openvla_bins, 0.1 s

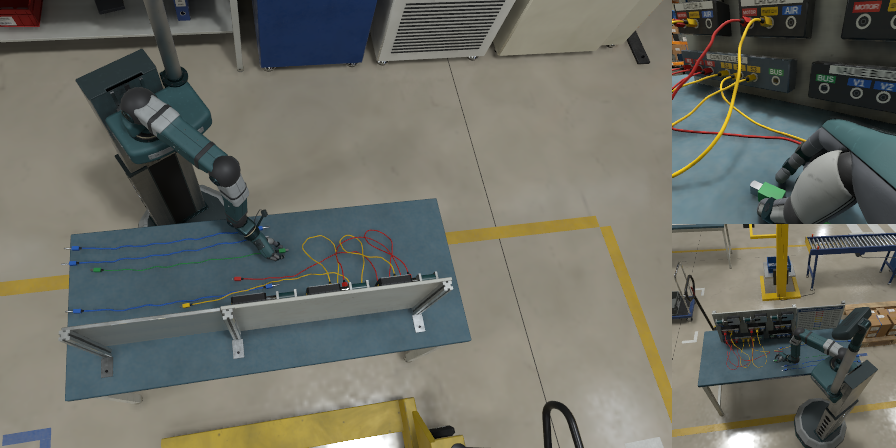R -220 110 1996, 53 20 82, 28 88 -39, 12, tips 17 28 125, 16 66 125, 6 43 74. Base. Camera 2802, 11 -37 -92

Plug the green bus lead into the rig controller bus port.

129 134 125 128 129 130 31 128 127 127 128 128 128 128 128 128 128 128 128
